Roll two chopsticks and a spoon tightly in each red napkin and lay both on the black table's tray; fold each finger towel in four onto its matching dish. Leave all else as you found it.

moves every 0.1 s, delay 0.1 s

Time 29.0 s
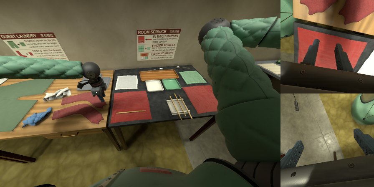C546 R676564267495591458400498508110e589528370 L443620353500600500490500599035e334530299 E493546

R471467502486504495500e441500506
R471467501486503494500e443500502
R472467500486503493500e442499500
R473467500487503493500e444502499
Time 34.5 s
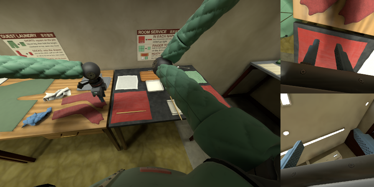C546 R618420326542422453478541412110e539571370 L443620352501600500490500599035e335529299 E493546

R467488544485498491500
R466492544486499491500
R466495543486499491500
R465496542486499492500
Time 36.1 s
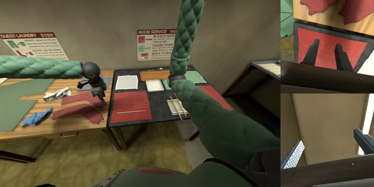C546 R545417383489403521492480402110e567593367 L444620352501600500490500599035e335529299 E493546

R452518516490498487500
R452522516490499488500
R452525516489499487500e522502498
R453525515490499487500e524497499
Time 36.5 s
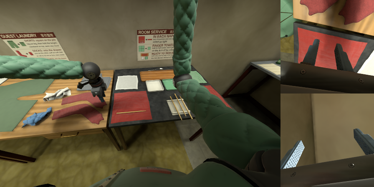C546 R523425391472410534489467406110e575593367 L443620352501600500490500599035e335529299 E493546

R456529515490499487500e525497499
R458533514490500487500e520500498
R460534514490500487500e518499498
R459535514490500487500e516498498
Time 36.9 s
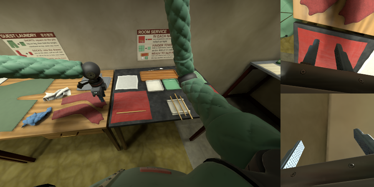C546 R504437398457423546483457412110e583592366 L444620352501600500490500599035e335529299 E493546

R463538513490500488500e515498498
R465540511491500488500
R470539510492500488500
R474533509492500490500
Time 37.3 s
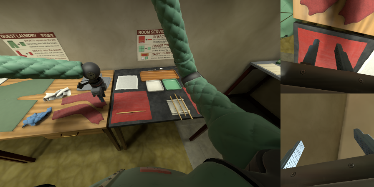C546 R488454404445438556475449418110e588591366 L444620352501600500490500599035e335529299 E493546

R481525507494501492500
R487517504496501494500e505498500
R494509501e505497500
hold
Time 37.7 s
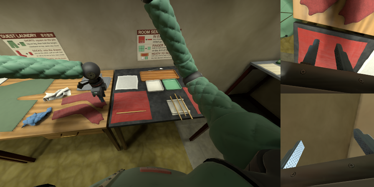C546 R478466407439450561467445423110e591590366 L444620352501600500490500599035e335529299 E493546

hold
hold
R501498498
hold
R501497498
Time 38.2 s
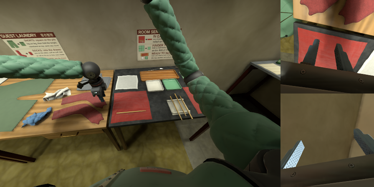C546 R478466408438451562467445423110e591589366 L443619352501600500490500599035e335529299 E493546

R501497498
hold
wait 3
R501500499
R500504498499500498500
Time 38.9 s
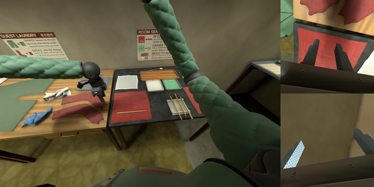C546 R478466407438451562467445423110e591589366 L444620352501600500490500599035e335529299 E493546

R498508498498500496500
R498512498498500495500
R497518499497500494500e517496497
R497524499496500492500
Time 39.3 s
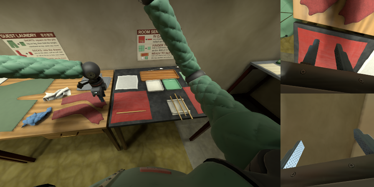C546 R476470407436456563464445425110e594588366 L444620352501600500490500599035e335529299 E493546

R497528499496500490500
R497534499495500488500e526492495
R498538500494501487500e530489494
R501543501493501486500e531486493
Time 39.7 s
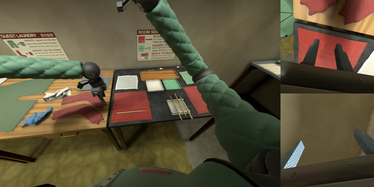C546 R474484407431470566456446428110e603585364 L443620352501600500490500599035e335529299 E493546

R504550501491502485500e535487491
R509556501490502484500e536487489
R513559501490502483500e538485487
R519565500489502482500e539485485
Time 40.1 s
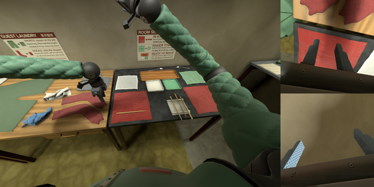C546 R476505409429493570442449436110e617579361 L443620352501600500490500599035e334529299 E493546

R525569499488503481500e539484483
R531572498486504481500e540484481
R537572496486504480500e540482479
R543575493484504480500e542484476
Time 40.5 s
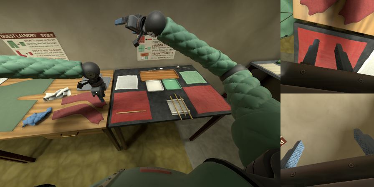C546 R486534409435524572427456448110e634572353 L443620352501600500490500599035e334529299 E493546

R548574489484505481500e539484475
R553573486483505481500e539485473
R557572482482505481500e537487472
R559567478482505482500e533487472
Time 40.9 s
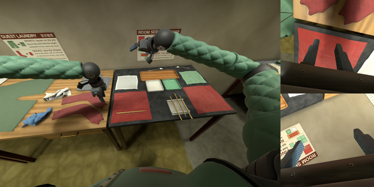C546 R506565404450555567414467462110e651566342 L443620352501600500490500599035e334529299 E493546

R561564472482505483500e533488470
R562560468481505484500e532488469
R560554465481505486500e527491470
R557548463481504487500e525492471
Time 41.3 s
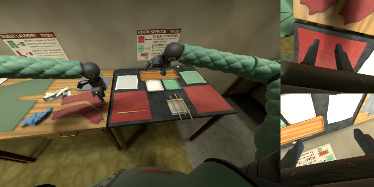C546 R531592393470580552405480475110e666560329 L443619353500600500490500599035e334529299 E493546

R555544460482504488500e523492471
R551538460483504489500e520494473
R547532460483504490500e519495474
R543529459484503492500e515497475
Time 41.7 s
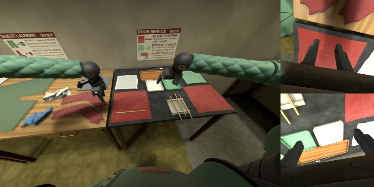C546 R553609377486594531402490485110e677556315 L443619353500600500490500599035e334529299 E493546

R536524461486503493500e514498478
R532519464487503494500e511498481
R526515467488502495500e508499485
R521511472490502496500e505498489
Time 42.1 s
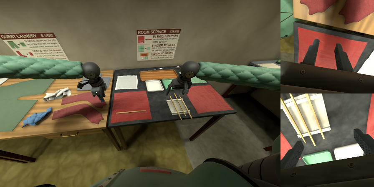C546 R568620362496599513401497490110e684555303 L443620353500600500490500599035e334529300 E493546

R517509477492501497500e505500490
R513506482494501498500e502499494
R509504486495501498500
R504501491
